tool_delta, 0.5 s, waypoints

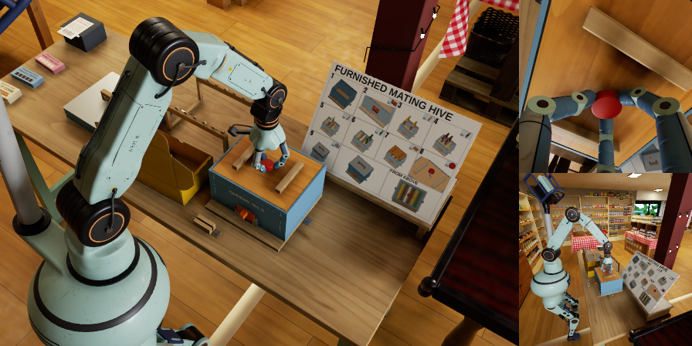R 25 1121 936, 2 100 -7, 58 5 82, 28, tips 0 -21 144, 19 13 146, -19 12 146. Base. Camera 1284, 0 78 63, 100 0 0

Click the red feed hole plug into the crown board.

R501500513500500500485t500531482i462476469m537477470
